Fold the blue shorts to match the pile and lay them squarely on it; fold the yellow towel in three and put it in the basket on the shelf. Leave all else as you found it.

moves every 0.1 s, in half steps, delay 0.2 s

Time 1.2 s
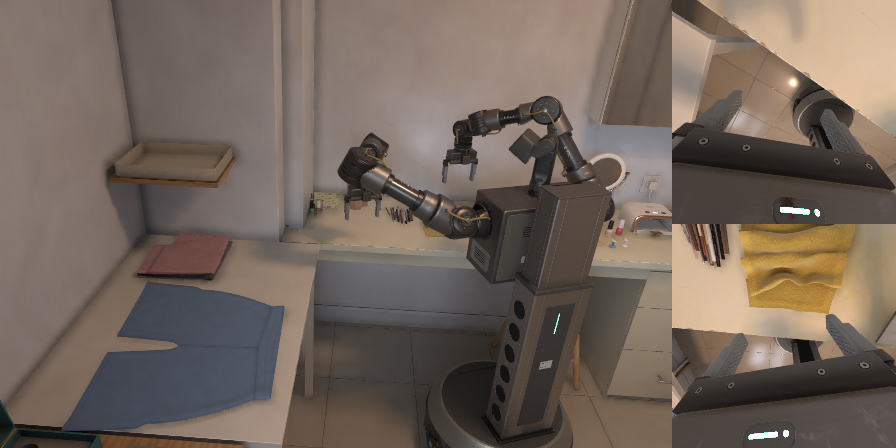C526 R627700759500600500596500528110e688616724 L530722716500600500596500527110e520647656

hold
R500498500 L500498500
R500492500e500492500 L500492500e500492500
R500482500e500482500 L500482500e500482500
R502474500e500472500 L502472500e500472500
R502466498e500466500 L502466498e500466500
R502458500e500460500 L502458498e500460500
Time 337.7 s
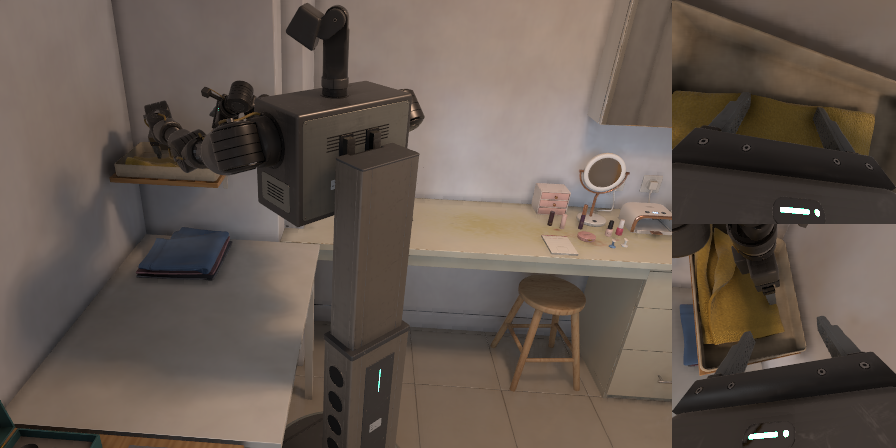C526 R397630692442562552505438579088e485648669 L359664709500586551600500501088e401623617

L503506510502504502500
L504504508
hold
hold
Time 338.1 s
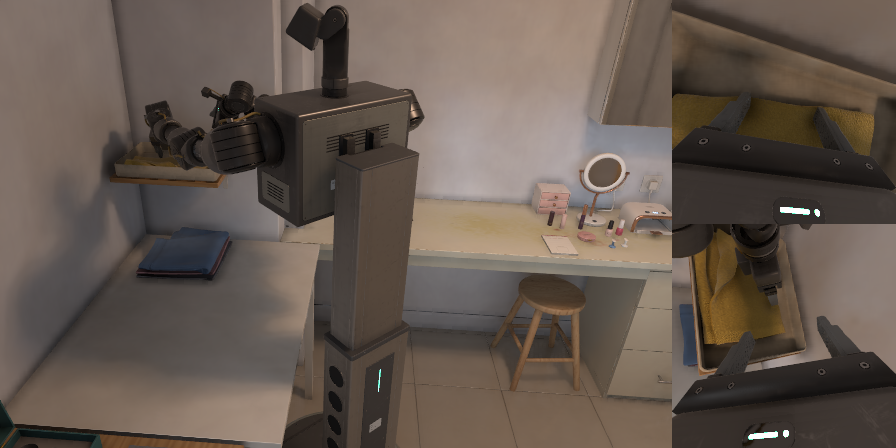C526 R397630693442562552505438579088e485648669 L360663711501585552600500498088e401622618

hold
L502498504500498500500
L500490502500496500500
L498484500500496502500
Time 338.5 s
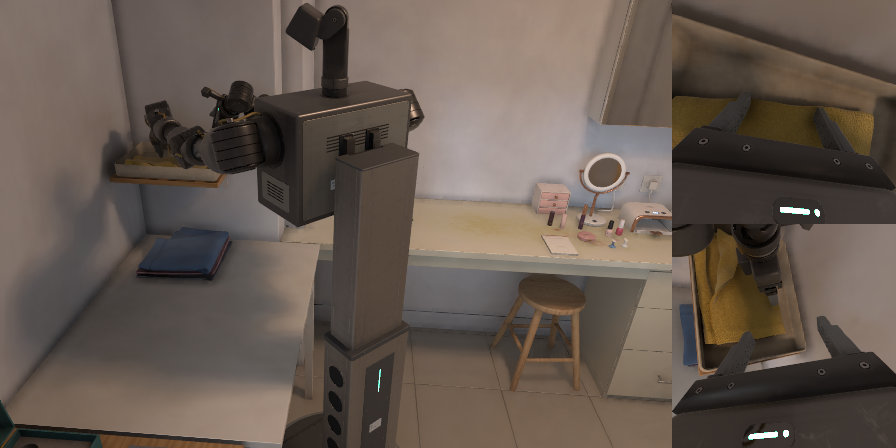C526 R397630693442562552505438579088e485648669 L360663711501585552600500499088e401622618

L496484498500496502500
L494488494500494500500
L490492492500492500500
L487496489498490500500
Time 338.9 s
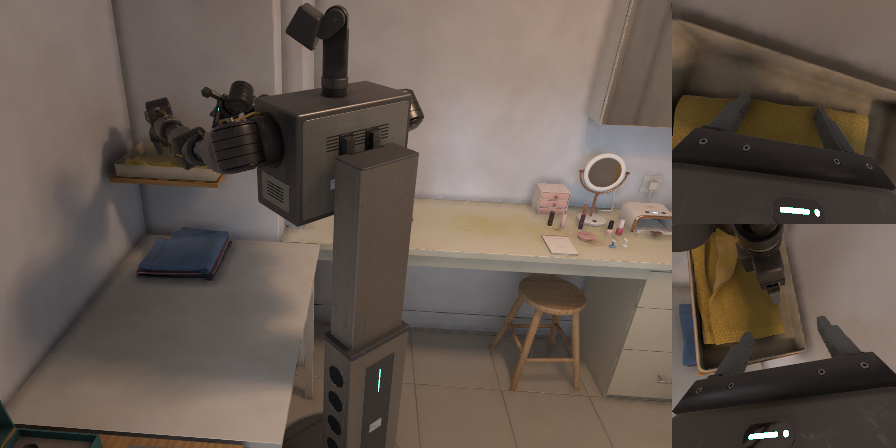C526 R397630693442562552505439579088e485648669 L359660711499585552600500502088e402623618

L483496487498490500500
L481496487498490500500
L481498487500490500500
L485498487500492500500
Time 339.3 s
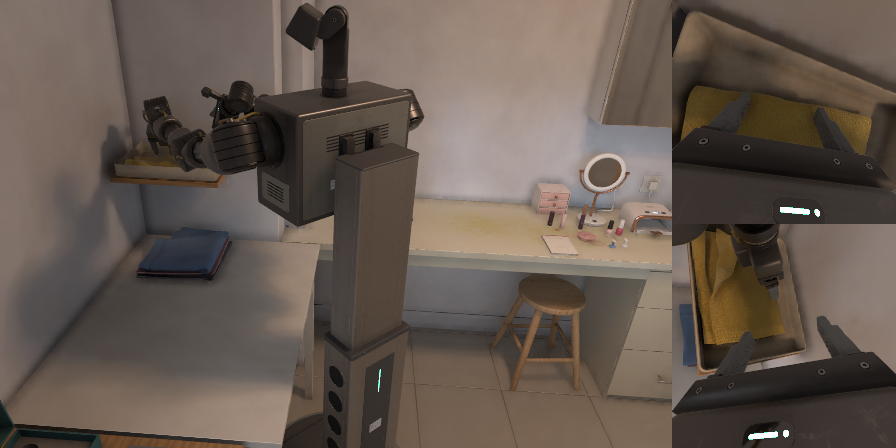C526 R397630693442562552505439579088e485648669 L356660708496586551600500509088e401624617

L487502487498492500500
L491508490498492500500
L492514494
L494518494500496500500
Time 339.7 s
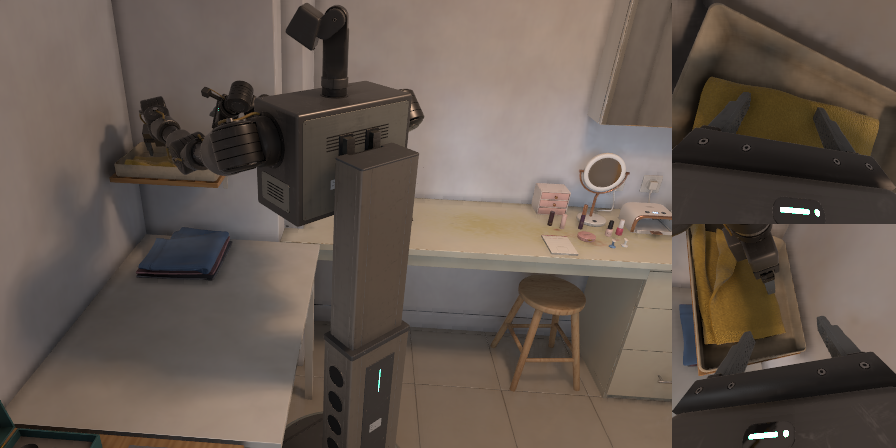C526 R397630693442562552505438579088e485648669 L353660706493586550599500515088e401626616

L494516496
L496510496500498500500
hold
hold
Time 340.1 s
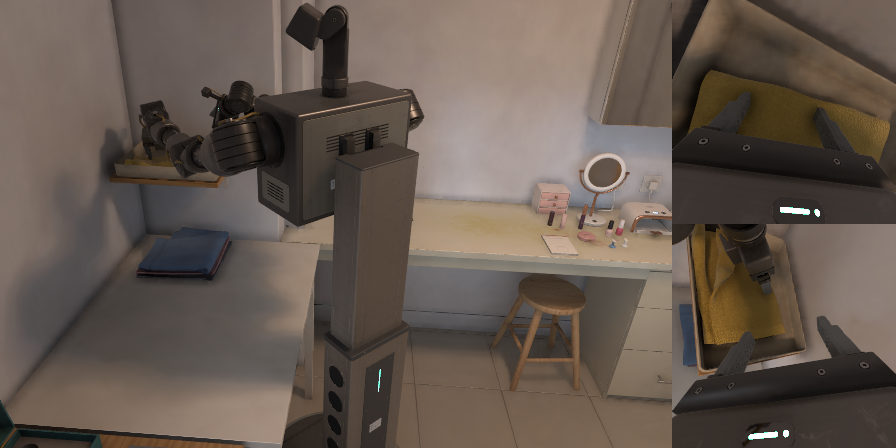C526 R397630693442562552505439579088e485648669 L352663705492586550599500516088e401627615

hold
L498504500
L498506500
L498508500
L498510502
